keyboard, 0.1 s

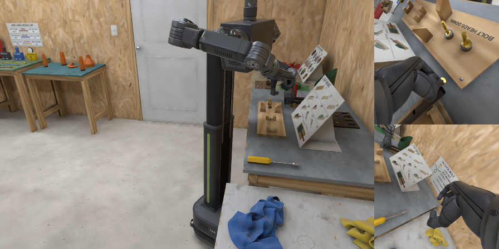R 339 342 956, 19 98 8, 91 -21 36, 19, tips 14 18 91, 14 61 92, 5 36 62, -8 34 55, -18 33 50. L 640 687 1716, 9 96 28, 30 -29 91, 0, tips 17 -37 67, 14 -40 105, 5 -36 63, -8 -34 55, -19 -32 50. Base. Camera 1595, -1 43 90, 100 3 0

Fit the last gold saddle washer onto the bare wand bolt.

-
